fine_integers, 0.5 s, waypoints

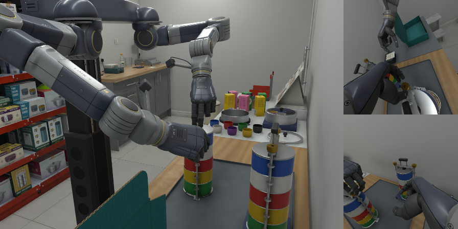R 446 -259 288, -8 71 -70, 98 20 9, 24, tips 15 19 125, 15 74 125, 6 43 74, -10 40 66, -21 39 59. L 397 -72 298, -4 11 -99, -35 93 12, 30, tips 15 -25 124, 24 -69 125, 6 -70 125, -10 -40 66, -21 -39 59. Base. Camera 660 -882 575, -38 88 -29, 92 39 -2
44645,-25876,28777,-15288,-19510,-7394,2421,1514,1944,12479,1511,7420,12550,650,4309,7410,-982,4022,6583,-2099,3896,5933,39713,-7184,29777,5503,-30693,-1793,2966,1489,-2464,12426,2417,-6903,12539,619,-6957,12531,-1000,-4001,6591,-2125,-3884,5934,0,0,0

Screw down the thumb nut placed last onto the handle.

44650,-25919,28770,-15292,-19511,-7394,2410,1496,1984,12437,1530,7364,12548,648,4340,7386,-989,4019,6571,-2090,3896,5873,39589,-6939,29457,17684,-25123,-1544,2933,1471,-2449,12426,2415,-6907,12537,614,-6873,12551,-1007,-3992,6595,-2147,-3951,5865,10,-4,0
